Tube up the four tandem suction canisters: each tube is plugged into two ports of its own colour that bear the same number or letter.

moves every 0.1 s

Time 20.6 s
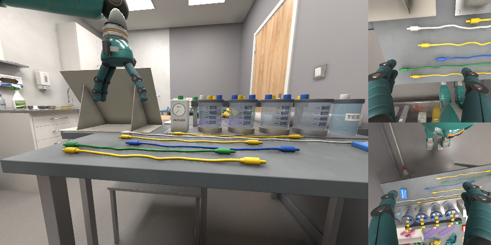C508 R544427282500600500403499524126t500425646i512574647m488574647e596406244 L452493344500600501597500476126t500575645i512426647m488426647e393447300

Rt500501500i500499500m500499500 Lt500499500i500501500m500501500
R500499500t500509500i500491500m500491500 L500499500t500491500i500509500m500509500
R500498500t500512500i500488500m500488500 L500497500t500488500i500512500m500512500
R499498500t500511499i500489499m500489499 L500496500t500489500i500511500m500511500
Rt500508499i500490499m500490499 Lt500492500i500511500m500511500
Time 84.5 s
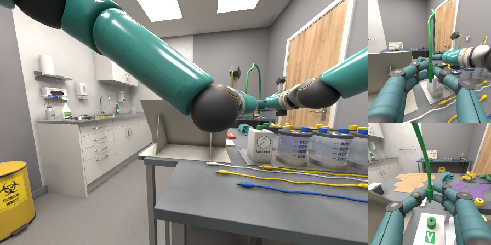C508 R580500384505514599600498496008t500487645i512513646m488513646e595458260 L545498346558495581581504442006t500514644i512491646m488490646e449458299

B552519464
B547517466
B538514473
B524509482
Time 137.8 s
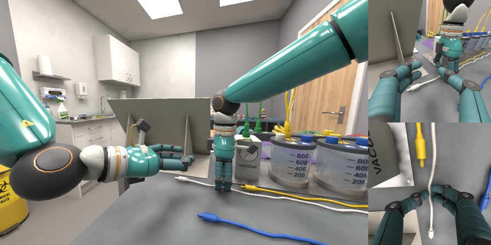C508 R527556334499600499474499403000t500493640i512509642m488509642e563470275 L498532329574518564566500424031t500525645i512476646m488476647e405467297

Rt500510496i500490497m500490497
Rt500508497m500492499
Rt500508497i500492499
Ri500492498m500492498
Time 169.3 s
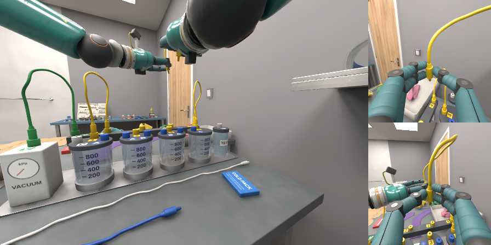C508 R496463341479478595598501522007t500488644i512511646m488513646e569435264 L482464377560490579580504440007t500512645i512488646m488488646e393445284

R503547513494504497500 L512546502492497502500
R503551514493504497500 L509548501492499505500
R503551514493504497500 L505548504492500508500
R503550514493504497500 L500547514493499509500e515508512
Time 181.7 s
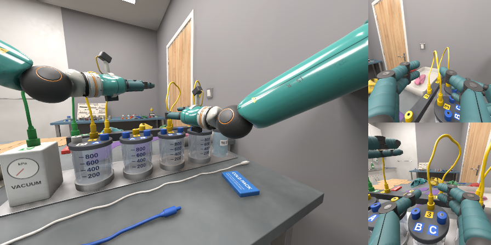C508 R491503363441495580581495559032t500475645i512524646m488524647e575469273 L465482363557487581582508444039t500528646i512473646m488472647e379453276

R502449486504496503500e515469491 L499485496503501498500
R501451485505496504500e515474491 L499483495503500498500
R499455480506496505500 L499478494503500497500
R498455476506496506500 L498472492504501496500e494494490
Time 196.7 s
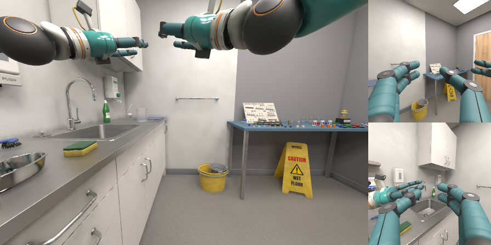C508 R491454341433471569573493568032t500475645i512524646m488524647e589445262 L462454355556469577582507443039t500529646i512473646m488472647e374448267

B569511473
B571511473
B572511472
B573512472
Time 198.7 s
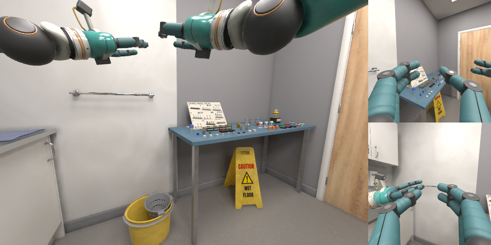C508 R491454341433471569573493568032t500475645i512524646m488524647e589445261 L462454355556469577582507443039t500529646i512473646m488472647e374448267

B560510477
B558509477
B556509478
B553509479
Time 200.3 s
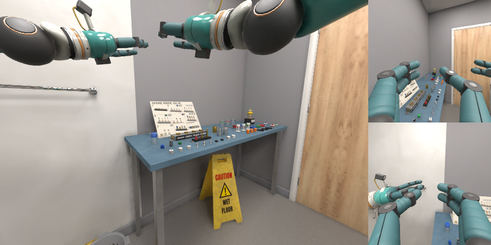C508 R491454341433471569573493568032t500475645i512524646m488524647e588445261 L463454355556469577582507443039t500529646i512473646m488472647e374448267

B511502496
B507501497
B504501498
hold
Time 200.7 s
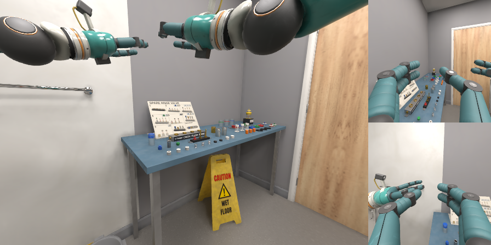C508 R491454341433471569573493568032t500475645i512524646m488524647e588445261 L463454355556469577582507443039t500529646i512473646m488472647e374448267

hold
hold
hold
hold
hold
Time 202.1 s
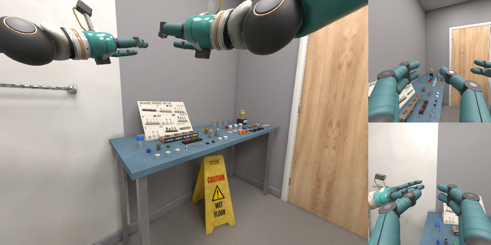C508 R491454341433471569573493568032t500475645i512524646m488524647e587445261 L462454355556469577582507443039t500529646i512473646m488472647e373448265

B531488484
B535487482
B538486480
B542484478
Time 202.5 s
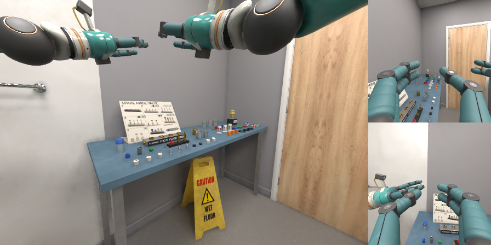C508 R491454341433471569573493568032t500475645i512524646m488524647e587445260 L462454355556469577582507443039t500529646i512473646m488472647e372448264

B546482476
B548481475
B551480474
B554480472
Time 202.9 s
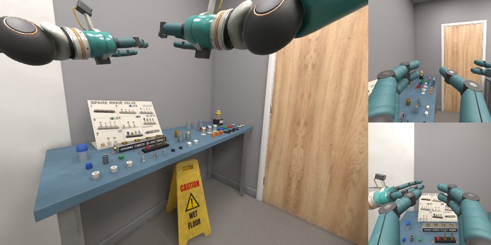C508 R491454341433471569573493568032t500475645i512524646m488524647e586445260 L462454355556469577582507443039t500529646i512473646m488472647e372448263

B557478470
B559477469
B561476469
B563475468
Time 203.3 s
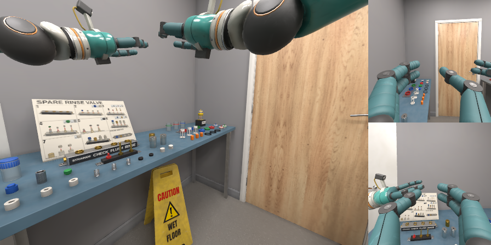C508 R491454341433471569573493568032t500475645i512524646m488524647e586445260 L462454355556469577582507443039t500529646i512473646m488472647e371448262

B565475466
B566474465
B567473465
B568473465
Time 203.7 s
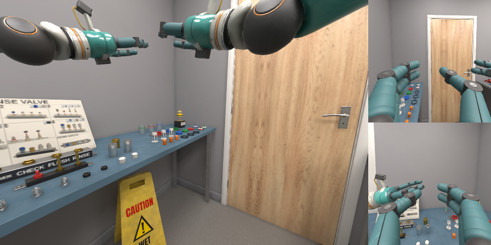C508 R491454341433471569573493568032t500475645i512524646m488524647e586445259 L462454355556469577582507443039t500529646i512473646m488472647e371448262

B569473464
B570473464
B569473464
B569473464
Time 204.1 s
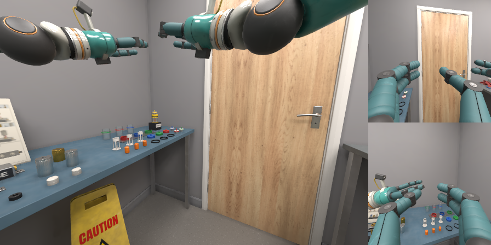C508 R491454341433471569573493568032t500475645i512524646m488524647e586445259 L462454355556469577582507443039t500529646i512473646m488472647e371448261

B569473464
B568473465
B567473465
B566474466
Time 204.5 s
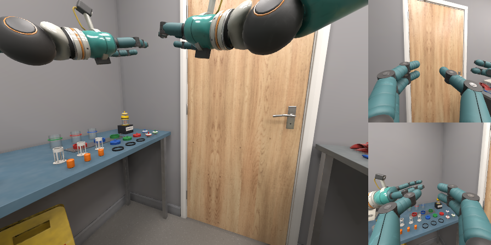C508 R491454341433471569573493568032t500475645i512524646m488524647e586445259 L462454355556469577582507443039t500529646i512473646m488472647e371448262

B564475467
B563475467
B561476468
B559477469
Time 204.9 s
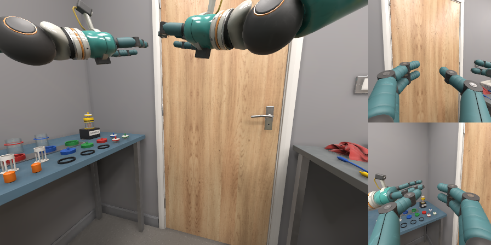C508 R491454341433471569573493568032t500475645i512524646m488524647e586445260 L463454355556469577582507443039t500529646i512473646m488472647e371448262

B556478471
B553480472
B551481474
B548482475
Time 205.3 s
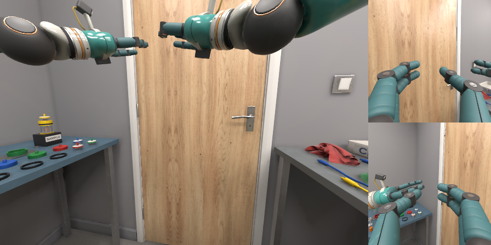C508 R491454341433471568573493568032t500475645i512524646m488524647e586445260 L462454355556469577582507443039t500529646i512473646m488472647e372448263

B545483477
B542484479
B538485480
B534487482
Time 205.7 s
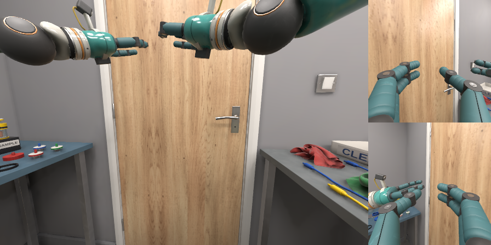C508 R491454341433471569573493568032t500475645i512524646m488524647e587445260 L463454355556469577582507443039t500529646i512473646m488472647e372448264

B530489484
B527490486
B523492488
B519493491
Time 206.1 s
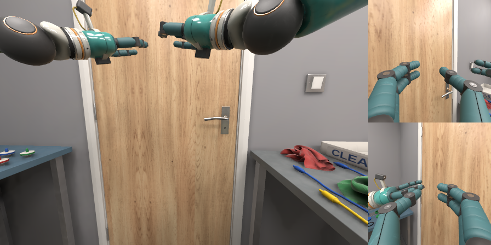C508 R491454341433471569573493568032t500475645i512524646m488524647e588445261 L463454355556469577582507443039t500529646i512473646m488472647e373448265

B514495493
B510496495
B506498497
hold
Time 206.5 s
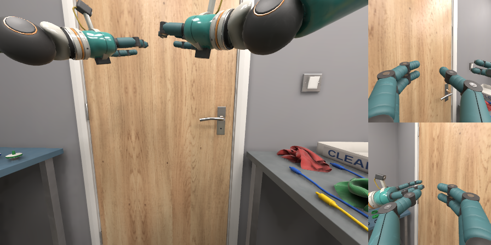C508 R491454341433471568573493568032t500475645i512524646m488524647e588445261 L463454355556469577582507443039t500529646i512473646m488472647e374448266

hold
hold
hold
hold
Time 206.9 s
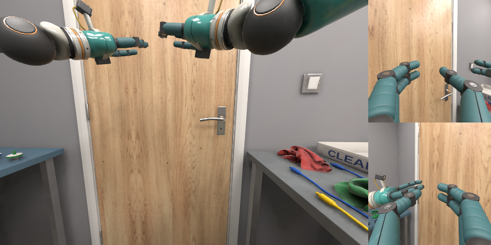C508 R491454341433471569573493568032t500475645i512524646m488524647e589445262 L462454355556469577582507443039t500529646i512473646m488472647e374448267

hold
hold
hold
R502502500498500501500
R504504500494501503500
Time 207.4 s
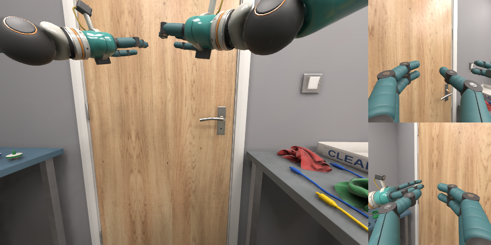C508 R492455341434472569573496568032t500475645i512524646m488524647e589445261 L462454355556469577582507443039t500529646i512473646m488472647e374448267

R507507499489502506500
R510509498485503509500
R515513498481504511500
R517515499477505513500
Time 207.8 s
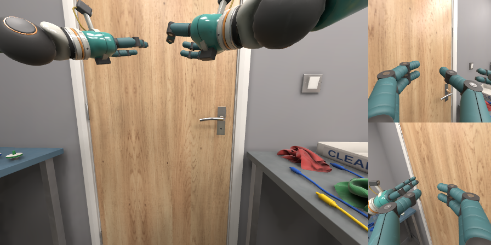C508 R497460340441481578575523562032t500475645i512524646m488524647e592445259 L462454355556469577582507443039t500529646i512473646m488472647e374448267

R517516499476506513500
R517516498477506513500
R518517498477507513500
R518517499477508514500
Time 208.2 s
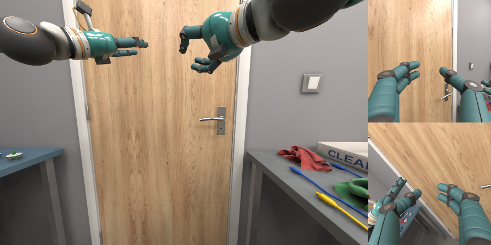C508 R505468340451500587572557540032t500475645i512524646m488524647e595442256 L462454355556469577582507443039t500529646i512473646m488472647e374448267

R518516499477509514500
R518516499478510513500
R519517500478511513500
R519517500478511514500e499487493
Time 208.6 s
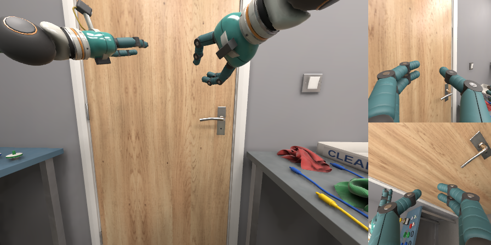C508 R514476340462521590560580507032t500475645i512524646m488524647e597438253 L462454355556469577582507443039t500529646i512473646m488472647e374448267

R518517499479512514500e499488493
R518517499480513514500
R519516499480513514500
R519519499480514514500
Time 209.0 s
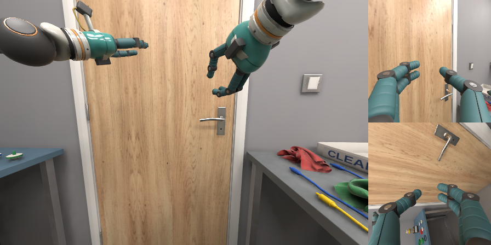C508 R522484339472541587539587471032t500475645i512524646m488524647e597435250 L463455355556469577582507443039t500529646i512473646m488472647e374448267

R520517499481515514500
R521519498482516513500
R523520497483517513500
R524520496483518513500
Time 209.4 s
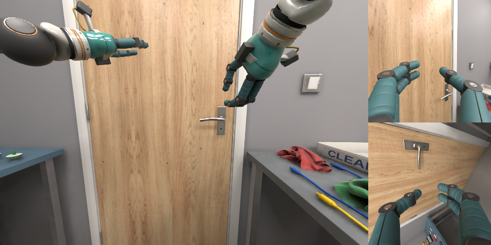C508 R532493338483559579510581442032t500475645i512524646m488524647e598434249 L462455355556469577582507443039t500529646i512473646m488472647e374448267

R524521495484519512500
R525522495484520511500
R526523495484521510500
R526522495485521510500
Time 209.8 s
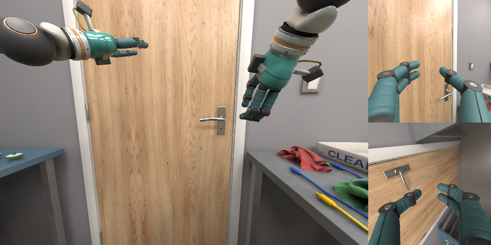C508 R543503335494574567477564427032t500475645i512524646m488524647e599435248 L462455355556469577582507443039t500529646i512473646m488472647e374448267

R526522494486521510500
R527522494486522509500
R527522494486523508500
R526521493486523508500e501506503
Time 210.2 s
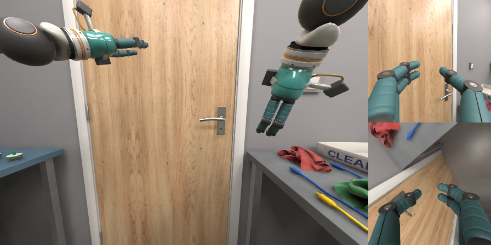C508 R555513332502587550444543429032t500475645i512524646m488524647e601439249 L462455355556469577582507443039t500529646i512473646m488472647e374448267

R526521493486524508500e501506503
R527521493487524508500e502509504
R527521492487524508500e503511504
R528520492487525507500
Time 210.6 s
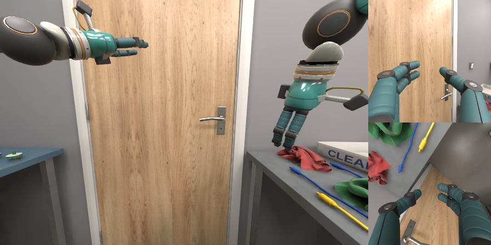C508 R567522328505595530417521448032t500475645i512524646m488524647e602443251 L462454355556469577582507443039t500529646i512473646m488472647e374448267

R527519492488525506500
R527521492488525506500
R526520492489525506500
R524520493490524505500
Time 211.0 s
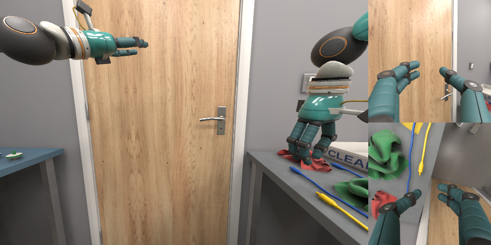C508 R578531324503599511402505481032t500475645i512524646m488524647e604449252 L462454355556469577582507443039t500529646i512473646m488472647e374448267

R523520493490522504500e500512505
R520520494491519504500
R512518496495512502500
R504516499
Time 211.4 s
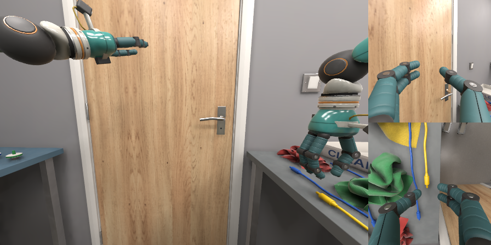C508 R585539322500600500400500504032t500475645i512524646m488524647e604454254 L463454355556469577582507443039t500529646i512473646m488472647e374448267

R501512500500501500500
R500507500
R500503500
hold
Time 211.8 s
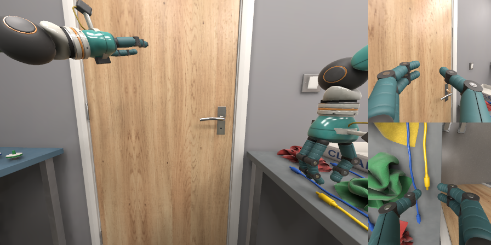C508 R585542322500600500400500505032t500475645i512524646m488524647e604457255 L462454355556469577582507443039t500529646i512473646m488472647e374448267

hold
hold
R500505498t500505500i500495500m500495500
R501512496
R503519494500501500500t500501500i500499500m500499500
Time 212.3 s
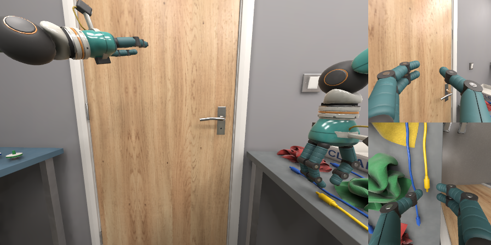C508 R585544321500600500400500504025t500478645i512520646m488521647e605458255 L462454355556469577582507443039t500529646i512473646m488472647e374448267

R503522494t500507497i500494498m500494498
R502521495500501500500t500501500i500499500m500499500e500508502
R501518498t500507499i500495499m500494499e498506503
R500513500t500511496i500492497m500491497
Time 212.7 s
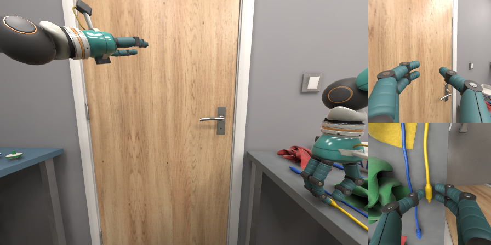C508 R586553319500600500400500506018t500482644i512517646m488517646e605461255 L462454355556469577582507443039t500529646i512473646m488472647e374448267

R499512499t500498501i500501501m500501501
Rt500494502
R500504500t500492503i500506502m500506502
Rt500496502i500498502m500504502
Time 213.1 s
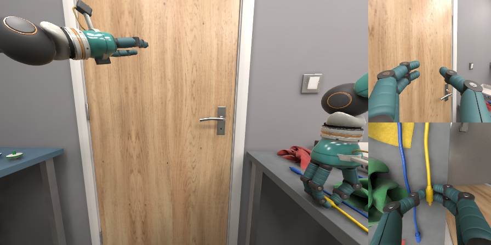C508 R586555320500600501400500506014t500484644i512515645m488515645e605463256 L462454355556469577582507443039t500529646i512473646m488472647e374448267

Ri500498501m500503501
Rt500497501i500497501
Ri500496501
hold
Ri500496501
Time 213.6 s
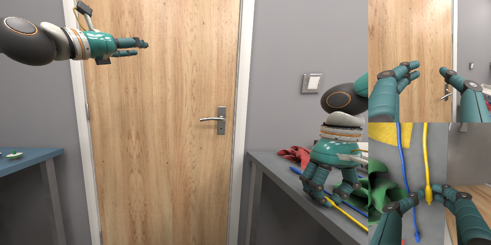C508 R586555320500600500400500506015t500482645i512512646m488517646e605463256 L462454355556469577582507443039t500529646i512473646m488472647e374448267

Ri500496501
Ri500495501
Ri500495500
Rt500509497i500493497m500493498
